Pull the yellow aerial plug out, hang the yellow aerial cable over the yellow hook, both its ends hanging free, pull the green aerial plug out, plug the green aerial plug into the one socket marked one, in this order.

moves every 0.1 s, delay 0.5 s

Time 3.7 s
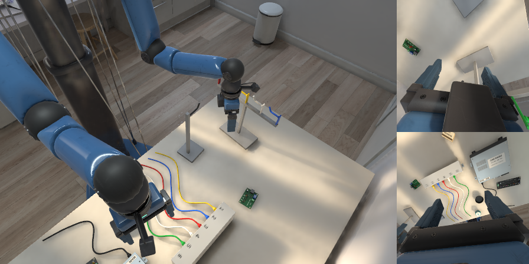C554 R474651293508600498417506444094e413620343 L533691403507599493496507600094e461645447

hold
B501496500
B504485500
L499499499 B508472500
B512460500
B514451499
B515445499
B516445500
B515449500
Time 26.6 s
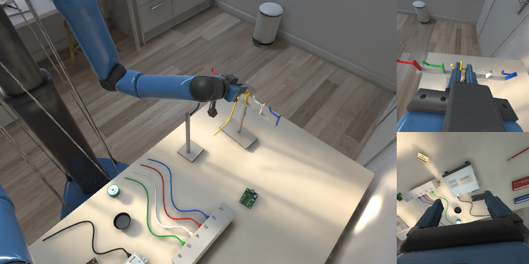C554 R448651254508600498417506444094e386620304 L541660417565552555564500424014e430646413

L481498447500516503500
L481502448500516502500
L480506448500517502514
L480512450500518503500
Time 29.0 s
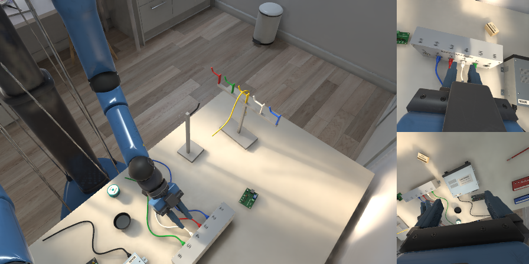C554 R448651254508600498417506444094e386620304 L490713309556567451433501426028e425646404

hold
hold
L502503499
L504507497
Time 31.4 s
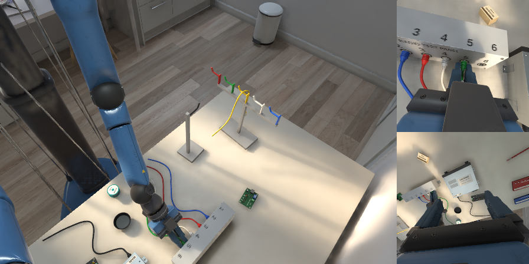C554 R448651253508600498417506444094e386620304 L491728299555567449432500427012e433641388

L486500514
L485500516
L484500516
L488500513501500500500
L493499507
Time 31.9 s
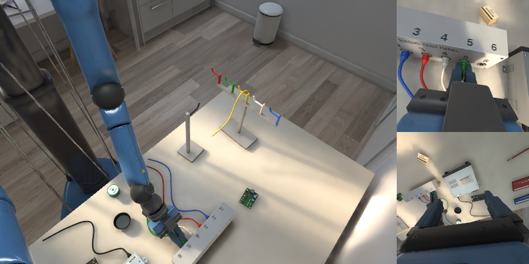C554 R448651253508600499417506444094e386620304 L491728300555566449432500427012e432642390

hold
L500502500
hold
hold
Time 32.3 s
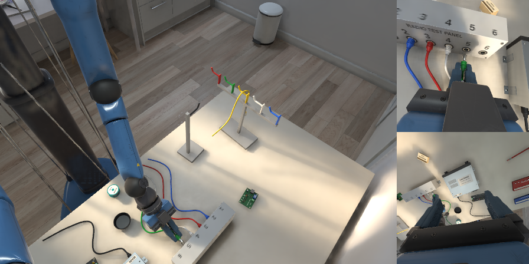C554 R447651254508600498417506444094e386620304 L485728306555567450432500427012e428644397

hold
hold
L499499501
hold
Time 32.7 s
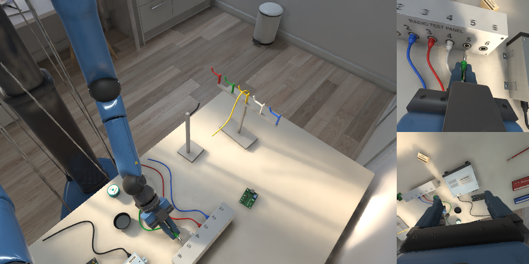C554 R448651253508600498417506444094e386620304 L484728306555567450432500427012e427645398

hold
hold
hold
hold
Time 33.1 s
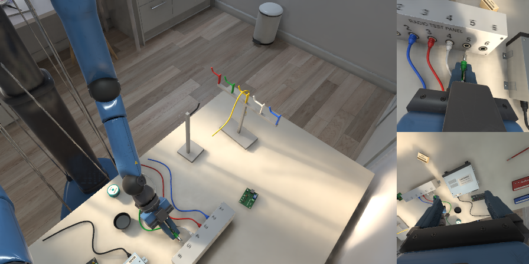C554 R447651254508600498417506444094e386620304 L484728307555567450432500427012e427645398

L501494501
L502487503
L503478505
L506469508
L512465515
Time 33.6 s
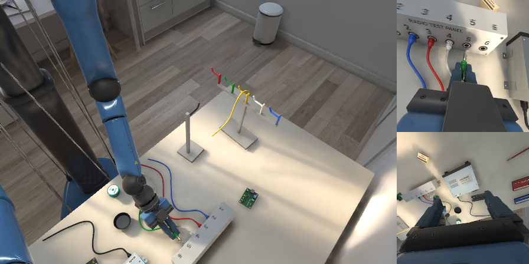C554 R448651253508600498417506444094e386620304 L484728307555567450432500427012e427645398

L518466523
L525477530
L529490535
L531500537
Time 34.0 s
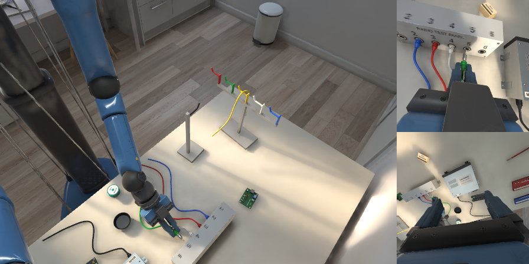C554 R448651253508600498417506444094e386620304 L485721308555567450432500427012e425646405

L530508536
L525514531
L520518525
L513515517
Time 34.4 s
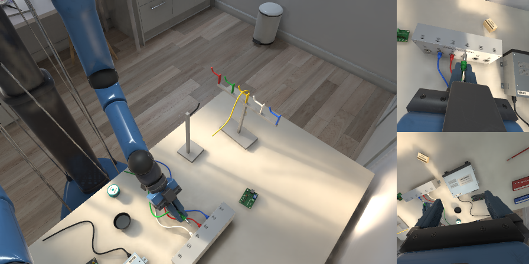C554 R448651254508600498417506444094e386620304 L494709319554567449432500427012e421647415

L507510510
hold
L501501501
hold
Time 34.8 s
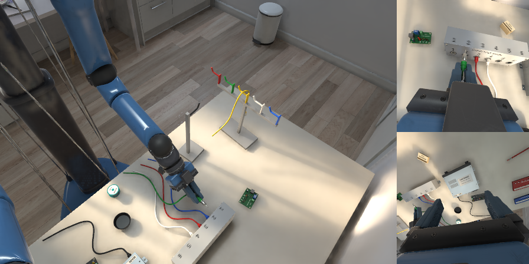C554 R448651254508600498417506444094e386620304 L506713334554567449432500427012e420647416

hold
hold
hold
hold
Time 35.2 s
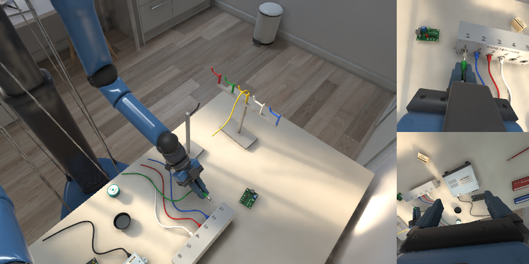C554 R448651254508600498417506444094e386620304 L509717338555567450432500427012e421647416

L500500499
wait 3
L500506500
L501514499
L502520498
L503524497
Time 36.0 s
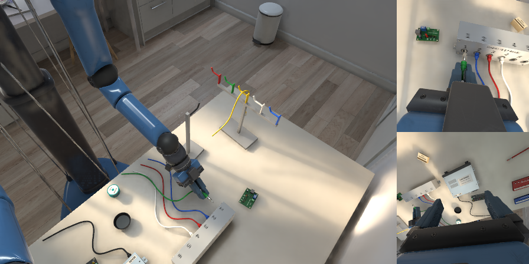C554 R448651254508600498417506444094e386620304 L509717337555567450432500427012e421647415

L505518495
L507508493500500501500
L508502492
L509500492
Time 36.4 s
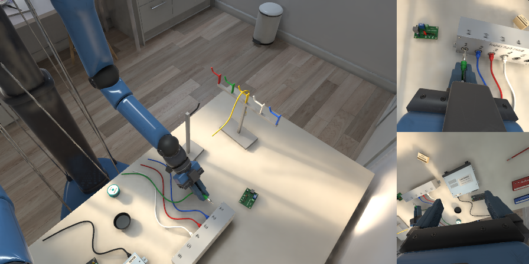C554 R448651254508600498417506444094e386620304 L510723337555567450432500427012e424647413

L507500494
L506499494
L506499495
L506499494
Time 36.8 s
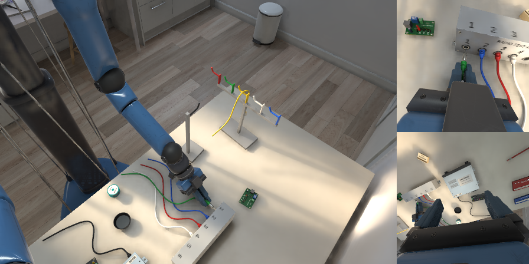C554 R448651254508600498417506444094e386620304 L513728334554567449432500427012e430646408

L507499493
L508499493
L508499493
L510498491
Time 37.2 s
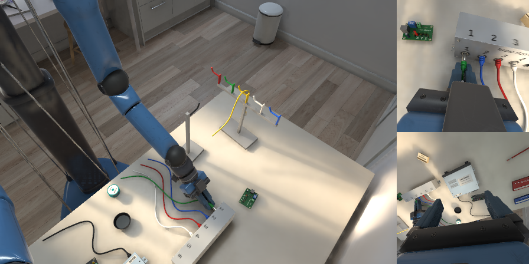C554 R448651254508600498417506444094e386620304 L515728332554567450432500427012e433645405

L512498490
L512498489
L511498490
L509498491
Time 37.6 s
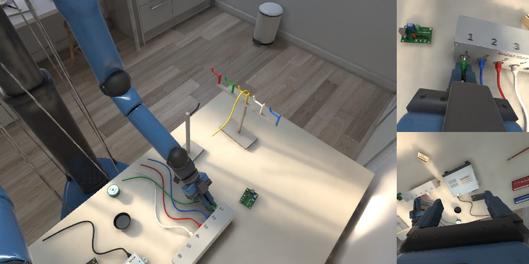C554 R447651254508600498417506444094e386620304 L517728330554568450432500427012e435644403

L508498493
hold
hold
hold
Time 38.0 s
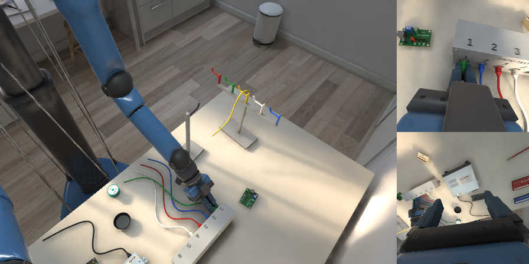C554 R447651254508600498417506444094e386620304 L519728328554568450432500427012e438644401

L505498495
L503499497
L501499499
L499500501
